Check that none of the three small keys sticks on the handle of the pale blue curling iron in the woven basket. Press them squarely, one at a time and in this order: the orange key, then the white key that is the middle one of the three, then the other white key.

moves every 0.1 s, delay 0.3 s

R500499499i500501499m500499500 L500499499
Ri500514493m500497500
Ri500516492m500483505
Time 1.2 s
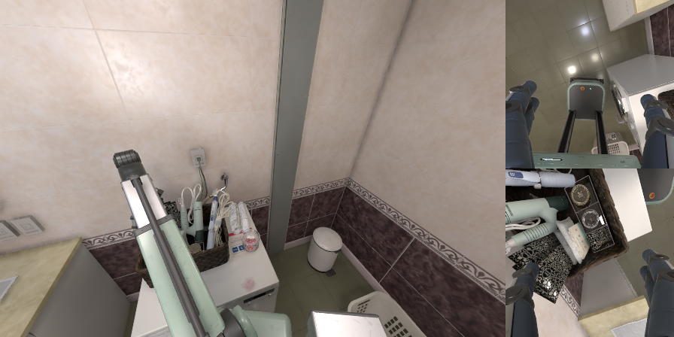C531 R398625367500600500494500400126t500425646i512574647m488574647e413573349 L335609241499600500506500600126t500575645i512426647m488426647e357559232

Ri500516491m500482505
Ri500515490m500482504
Ri500514490m500482503
Rm500482501
Ri500507494m500482501
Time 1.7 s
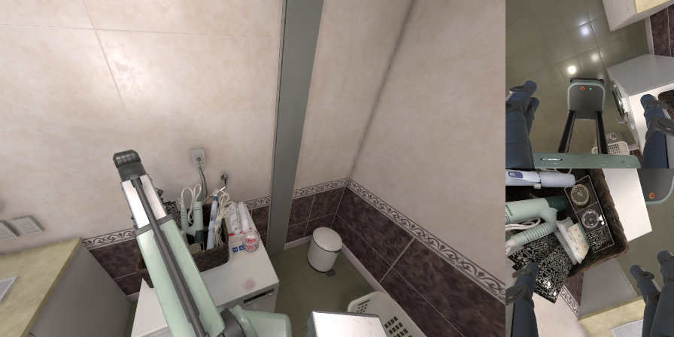C531 R398625367500600500494500400126t500425646i512591637m488557651e413574349 L335609241499600500506500600126t500575645i512426647m488426647e357559232

Rm500482500
Rm500482499
Rm500483498
Rm500483497
Rm500483496
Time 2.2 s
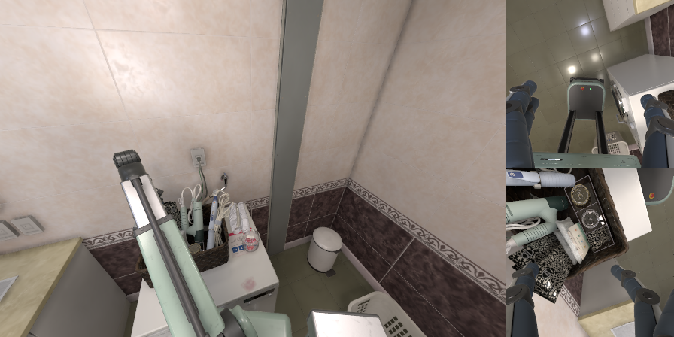C531 R398625367500600500494500400123t500425646i512603628m488528652e413574349 L335609241499600500506500600126t500575645i512426647m488426647e357559232

Rm500483495
Rm500484494
Rm500484493
Rm500485492
R500498499m500485491
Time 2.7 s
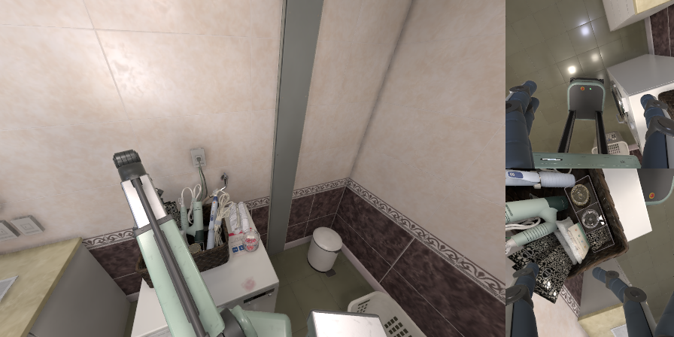C531 R398625367500600500494500400112t500425646i512603628m488506647e413574349 L335609241499600500506500600126t500575645i512426647m488426647e357559232

Rm500489492
Rm500492493
Rm500495494
Rm500496495
Rm500497495
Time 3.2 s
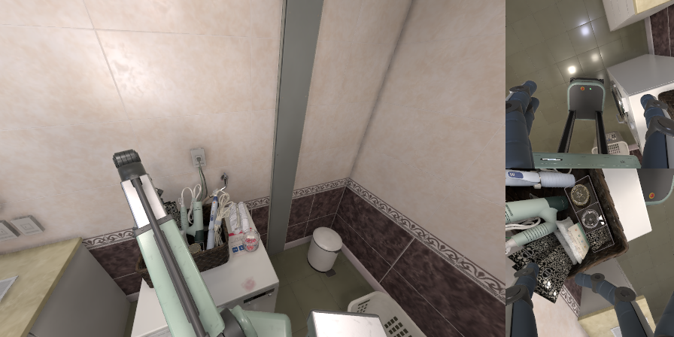C531 R398624367500600500494500400103t500425646i512603628m488486635e413573349 L335609241499600500507500600126t500575645i512426647m488426647e357559232

R501498500m500497495
R506497505502503500500m500498495
R513496512504507499500m500498495
R524494522507512499500m500498495
R532493530510516498500m500498495
R537493534511518498500m500498495
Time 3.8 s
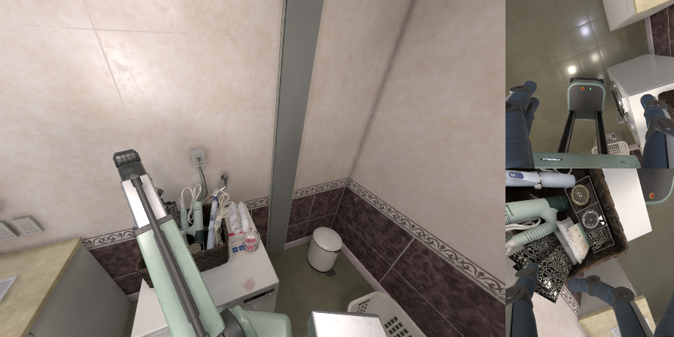C531 R399624368500600501492501400100t500425646i512603628m488481626e414573350 L335609241499600500507500600126t500575645i512426647m488426647e357559232

R538494534512519497500m500499495
R538495533512520497500m500499495
R537496531512520497500m500499495
R537497530512520498500m500499495
R536499528512520498500m500499495
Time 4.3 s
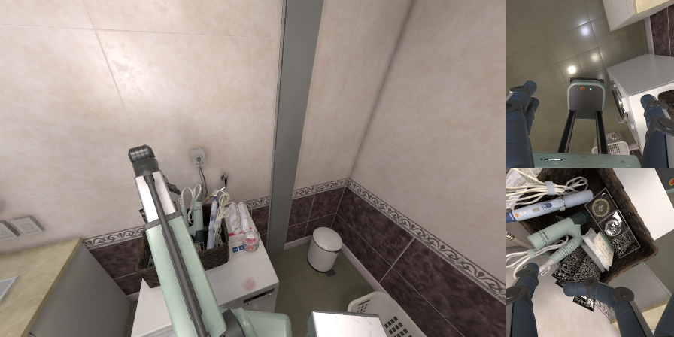C531 R413622381504599515469515406099t500425645i512603628m488479619e424572354 L335609241499600500506500600126t500575645i512426647m488426647e356559232

R535500527512519498500m500499495
R534501525512519497500m500500495
R533502524512520497500m500500495
R532503523512520497500m500500495
R531505522512520498500m500500495
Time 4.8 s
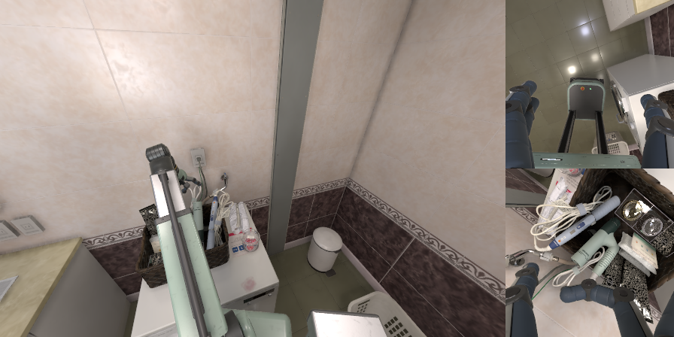C531 R430621396515594530442533426098t500425646i512603628m488477610e432574357 L335609241499600500507500600126t500575645i512426647m488426647e356559232

R530506520512519498500m500500495
R528507519512519498500m500500495
R527508518512519497500m500501495
R526510518512520497500m500501495
R525512517512520497500m500501496
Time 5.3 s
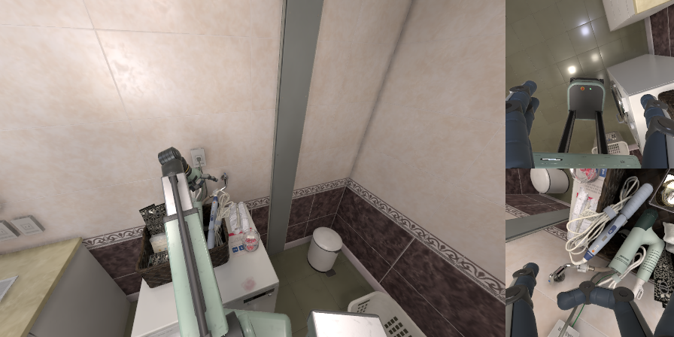C531 R443623405527588539426545450098t500425645i512603628m488477604e437580361 L335609241499600500507500600126t500575645i512426647m488426647e357559232

R523513516512520498500
R521514515512519498500
R519516514512519498500
R518518513512519497500
R516521512512520497500
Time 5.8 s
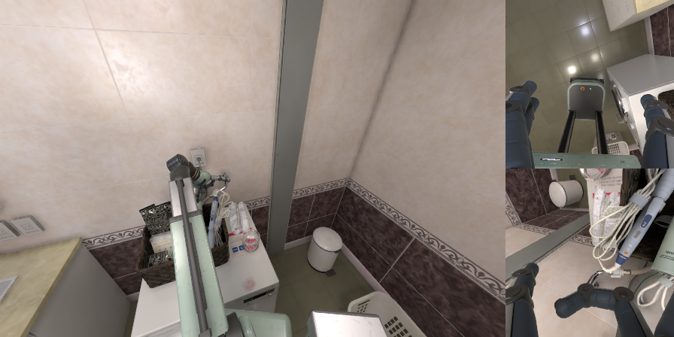C531 R454628413542580543417554482099t500425645i512603628m488478597e438588365 L335609241499600500507500600126t500575645i512426647m488426647e357559232

R513522511512519497500
R510523510511518498500
R507522507509515498500
R504518504507511499500
R501512502505508499500
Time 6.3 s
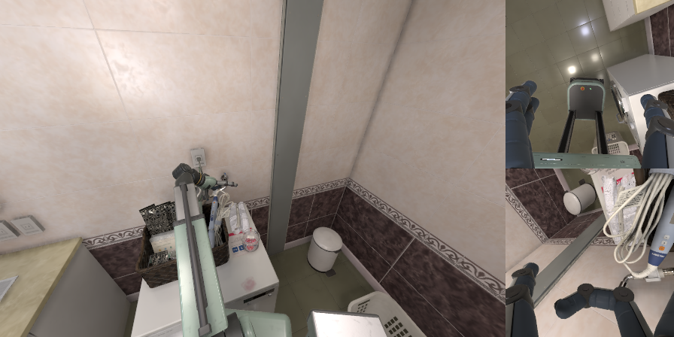C531 R462637419558570542419557516099t500425645i512603628m488478597e436600371 L335609241499600500507500600126t500575645i512426647m488426647e356559232

R500505500
hold
R500500499
R500499499
hold
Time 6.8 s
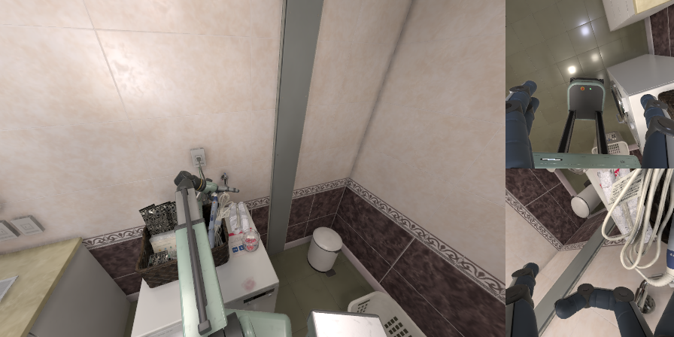C531 R463644421565566539424556532099t500425645i512603628m488478597e434606374 L335609241499600500507500600126t500575645i512426647m488426647e356559232

R500499499
R500503501
R501508503
R501512505
R501514506
R501513506
R501512505
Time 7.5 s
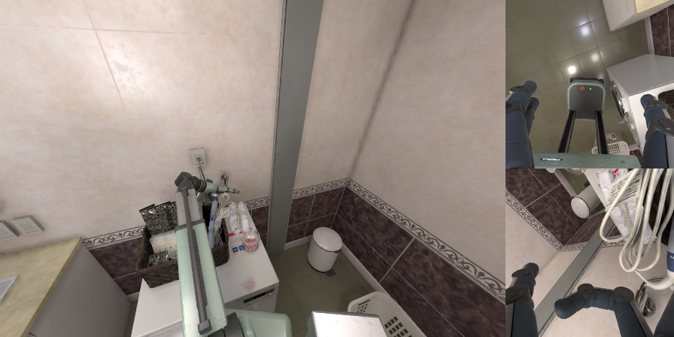C531 R463646422565566539424556532099t500425645i512603628m488478597e434608375 L335609241499600500507500600126t500575645i512426647m488426647e356559232

R501508504
R500505503
R500503502
R500502501
Ri500499502
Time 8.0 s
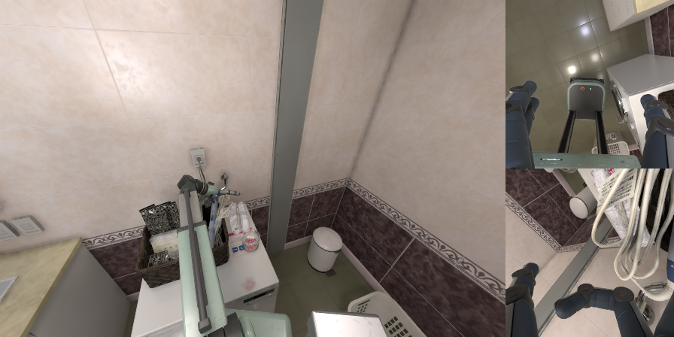C531 R464651424565566539424556532099t500425645i512603628m488478597e434612377 L335609241499600500507500600126t500575645i512426647m488426647e356559232

Ri500496504
Ri500495505
Ri500497503
Ri500499501
R501500500i500501499
